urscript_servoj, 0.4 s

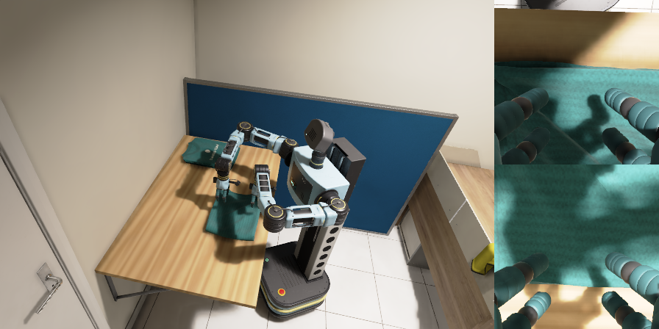R joints 97 52 -98 109 93 -86 -4, 452 -200 97, 0 0 -100, 49 87 0, 44, tips 18 -29 131, 19 30 131, -19 29 131, -19 -30 131. L joints 88 -3 -89 103 -92 91 167, 287 -108 96, 0 0 -100, 49 87 0, 43, tips 19 30 132, 19 -30 131, -19 -30 131, -19 30 131. Torso joints 612. Base. Camera 802 915 1259, -31 -72 -62, -94 33 8
servoj([1.6905, 0.9060, -1.7172, 1.9019, 1.6221, -1.5029, -0.0726]) # right
rq_move(155) # right
set_thumb([0.018, -0.029, 0.131]) # right
set_index([0.019, 0.030, 0.131]) # right
set_middle([-0.019, 0.029, 0.131]) # right
set_ring([-0.019, -0.030, 0.131]) # right
servoj([1.5401, -0.0503, -1.5616, 1.8050, -1.6018, 1.5862, 2.9190]) # left
rq_move(156) # left
set_thumb([0.019, 0.030, 0.132]) # left
set_index([0.019, -0.030, 0.131]) # left
set_middle([-0.019, -0.030, 0.131]) # left
set_ring([-0.019, 0.030, 0.131]) # left
set_torso([0.612])
set_base([0.000, 0.000, 0.0000])

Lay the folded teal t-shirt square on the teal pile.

servoj([1.6728, 0.7269, -1.7026, 1.7493, 1.6297, -1.5180, -0.0369]) # right
set_thumb([0.018, -0.030, 0.131]) # right
set_index([0.019, 0.030, 0.132]) # right
set_middle([-0.019, 0.030, 0.131]) # right
set_ring([-0.019, -0.030, 0.132]) # right
servoj([1.5288, 0.1286, -1.5505, 1.9010, -1.5945, 1.5697, 2.8249]) # left
set_middle([-0.019, -0.031, 0.131]) # left
set_base([0.000, 0.000, 0.0004])
